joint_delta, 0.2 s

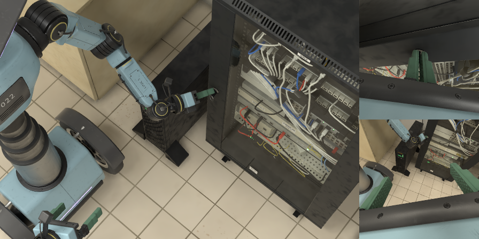R joints 55 35 -37 96 110 -85 103, 442 -86 1010, -17 84 -51, 83 41 39, 110. L joints -1 32 -22 72 -52 -72 -1, 371 562 633, 38 90 -21, 49 0 87, 4. Torso joints 221. Camera 948 -221 2543, -28 30 -91, 76 65 -2

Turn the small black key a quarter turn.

R500500500500500500500500 L506510502520556486375496
